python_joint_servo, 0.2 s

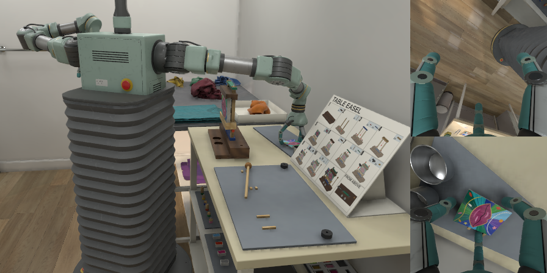R joints 74 76 -101 68 118 -75 -28, 396 -635 23, 0 0 -100, 77 64 0, 93, tips 0 -54 147, 47 27 147, -48 27 147. L joints 106 76 -86 132 -119 128 -78, 321 350 281, -1 0 -100, 0 -100 0, 142, tips 0 82 146, 72 -41 146, -72 -41 146. Torso joints 392. Base. Camera -1154 -723 571, 90 30 -33, 32 -95 2
right.servo_j([1.292, 1.331, -1.759, 1.188, 2.059, -1.317, -0.489])
right.gripper.move(0.093)
right.move_thumb(0.000, -0.054, 0.147)
right.move_index(0.047, 0.027, 0.147)
right.move_middle(-0.048, 0.027, 0.147)
left.servo_j([1.857, 1.328, -1.497, 2.306, -2.076, 2.237, -1.358])
left.gripper.move(0.142)
left.move_thumb(0.000, 0.082, 0.146)
left.move_index(0.072, -0.041, 0.146)
left.move_middle(-0.072, -0.041, 0.146)
torso.move(0.392)
base.move(0.000, 0.000, 0.000)

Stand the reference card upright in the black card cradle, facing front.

right.gripper.move(0.084)
right.move_thumb(0.000, -0.049, 0.147)
right.move_index(0.043, 0.025, 0.147)
right.move_middle(-0.044, 0.025, 0.147)
left.move_thumb(0.000, 0.083, 0.147)
left.move_index(0.071, -0.041, 0.146)
